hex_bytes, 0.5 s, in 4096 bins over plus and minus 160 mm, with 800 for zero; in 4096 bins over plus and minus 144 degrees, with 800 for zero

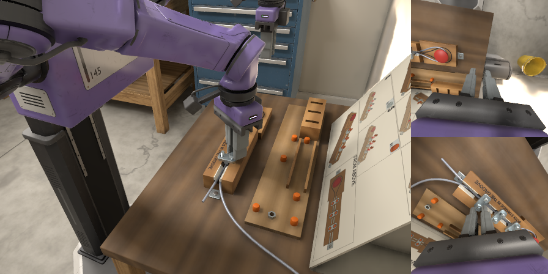R 44 410 494, 0 100 0, -50 0 86, 12. L 152 329 809, 0 100 0, 43 0 90, 20. Base. Camera 472, -3 60 80, 100 5 0

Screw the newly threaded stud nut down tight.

8407958037FE801B56FFF800800800800800800C93800800800
